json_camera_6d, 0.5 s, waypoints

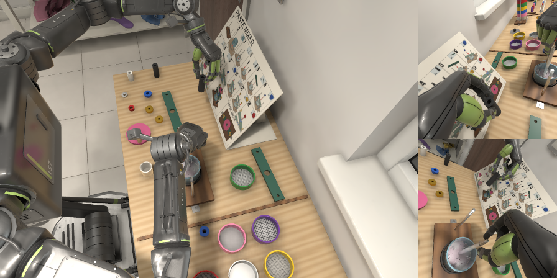R -62 28 859, 0 49 87, 36 -81 46, 9, tips 16 30 125, 16 63 126, 7 43 66, -10 41 59, -21 41 53. L -21 -202 973, -19 76 62, -86 -43 27, 16, tips 15 -32 124, 24 -63 125, 7 -63 125, -10 -42 59, -21 -40 53. Base. Camera 916, 2 -53 -85
{"right": {"position": [-0.062, 0.028, 0.859], "rotation": [-0.935, -0.311, 0.172, 0.356, -0.814, 0.459], "gripper": 0.009, "thumb": [0.016, 0.030, 0.125], "index": [0.016, 0.063, 0.126], "middle": [0.007, 0.043, 0.066], "ring": [-0.010, 0.041, 0.059], "little": [-0.021, 0.041, 0.053]}, "left": {"position": [-0.021, -0.202, 0.973], "rotation": [-0.477, 0.483, -0.734, -0.859, -0.434, 0.272], "gripper": 0.016, "thumb": [0.015, -0.032, 0.124], "index": [0.024, -0.063, 0.125], "middle": [0.007, -0.063, 0.125], "ring": [-0.010, -0.042, 0.059], "little": [-0.021, -0.040, 0.053]}, "base": [0.000, 0.000, 0.000]}

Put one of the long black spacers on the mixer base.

{"right": {"position": [-0.055, 0.033, 0.813], "rotation": [-0.928, -0.326, 0.181, 0.373, -0.808, 0.456], "gripper": 0.009, "thumb": [0.015, 0.029, 0.125], "index": [0.015, 0.064, 0.126], "middle": [0.007, 0.043, 0.072], "ring": [-0.010, 0.039, 0.065], "little": [-0.022, 0.040, 0.058]}, "left": {"position": [0.008, -0.132, 0.883], "rotation": [-0.603, 0.403, -0.689, -0.763, -0.542, 0.352], "gripper": 0.001, "thumb": [0.016, -0.038, 0.122], "index": [0.024, -0.060, 0.124], "middle": [0.007, -0.059, 0.124], "ring": [-0.011, -0.042, 0.058], "little": [-0.021, -0.040, 0.054]}, "base": [0.000, 0.000, 0.000]}
